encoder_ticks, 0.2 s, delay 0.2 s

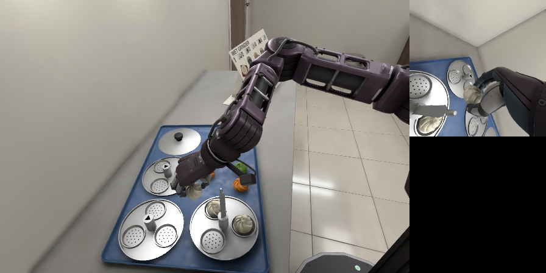R joints 104 31 -106 103 57 -70 57, 572 -72 146, 13 -28 -95, 94 33 3, 35, tips 12 15 104, 20 63 106, 5 62 105, -8 35 47, -18 35 43. Torso joints 611. Base. Camera 486 258 555, 10 -79 -61, -99 -6 -9
3234,2395,838,3216,2699,1256,2692,35,12,15,104,20,63,106,5,62,105,-8,35,47,-18,35,43,611,0,0,2048

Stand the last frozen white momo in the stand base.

3239,2264,760,3193,2683,1262,2842,20,13,23,103,20,59,105,5,58,104,-8,35,47,-18,35,43,610,0,0,2048
